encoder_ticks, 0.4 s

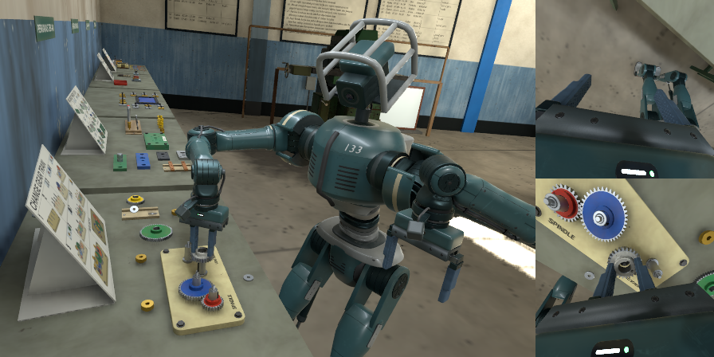R joints 84 26 -85 93 -95 92 30, 474 -79 90, 1 0 -100, 61 -79 0, 33. L joints 148 95 -122 132 -75 112 -139, 273 373 208, -1 0 -100, 0 -100 0, 110. Torso joints 398. Base. Camera 908 663 607, -61 -72 -34, -78 61 10
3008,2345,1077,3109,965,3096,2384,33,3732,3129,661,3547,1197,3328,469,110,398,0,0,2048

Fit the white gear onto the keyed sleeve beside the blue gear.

3003,2343,1075,3102,967,3094,2379,21,3732,3130,661,3547,1196,3328,469,110,398,0,0,2048
